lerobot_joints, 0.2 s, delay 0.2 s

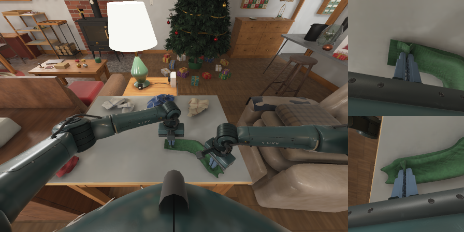R joints 70 46 -102 116 -115 73 -48, 354 -169 780, 0 0 -100, 84 54 0, 3. L joints 63 12 -85 77 -115 84 64, 466 12 780, -1 0 -100, -2 -100 0, 4. Torso joints 390. Base. Head 0 45. Camera 111 0 1320, 71 0 -71, 0 -100 0
{"right_j1.pos": 70.0, "right_j2.pos": 46.2, "right_j3.pos": -101.9, "right_j4.pos": 116.0, "right_j5.pos": -114.7, "right_j6.pos": 73.5, "right_j7.pos": -48.1, "right_grip.pos": 3, "left_j1.pos": 63.4, "left_j2.pos": 11.9, "left_j3.pos": -84.5, "left_j4.pos": 76.9, "left_j5.pos": -114.8, "left_j6.pos": 84.1, "left_j7.pos": 64.0, "left_grip.pos": 4, "t1.pos": 389.8, "forward.pos": 0.0, "left.pos": 0.0, "turn_left.pos": 0.0, "pan.pos": 0.0, "tilt.pos": 45.1}

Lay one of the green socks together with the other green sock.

{"right_j1.pos": 69.6, "right_j2.pos": 46.1, "right_j3.pos": -102.1, "right_j4.pos": 115.7, "right_j5.pos": -115.2, "right_j6.pos": 73.1, "right_j7.pos": -48.0, "right_grip.pos": 3, "left_j1.pos": 63.1, "left_j2.pos": 11.9, "left_j3.pos": -84.7, "left_j4.pos": 76.7, "left_j5.pos": -115.0, "left_j6.pos": 83.7, "left_j7.pos": 63.9, "left_grip.pos": 3, "t1.pos": 389.7, "forward.pos": 0.0, "left.pos": 0.1, "turn_left.pos": 0.0, "pan.pos": 0.0, "tilt.pos": 45.1}
